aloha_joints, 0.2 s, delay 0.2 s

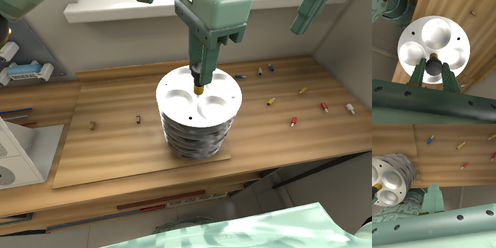R joints 138 53 -92 107 -114 139 -5, 432 -260 312, 0 1 -100, 18 -98 -1, 0. L joints 117 -3 -72 87 156 -137 -109, 401 -76 265, 0 0 -100, 97 24 0, 32. Torso joints 238. Base. Camera 179 -12 439, 54 -9 -84, -17 -99 0
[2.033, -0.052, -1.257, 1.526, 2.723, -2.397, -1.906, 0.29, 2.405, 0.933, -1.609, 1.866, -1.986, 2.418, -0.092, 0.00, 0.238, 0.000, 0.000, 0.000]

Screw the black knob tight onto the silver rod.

[1.997, -0.066, -1.219, 1.529, 2.727, -2.466, -2.535, 0.19, 2.403, 0.934, -1.609, 1.866, -1.987, 2.416, -0.092, 0.00, 0.239, 0.000, 0.000, 0.000]
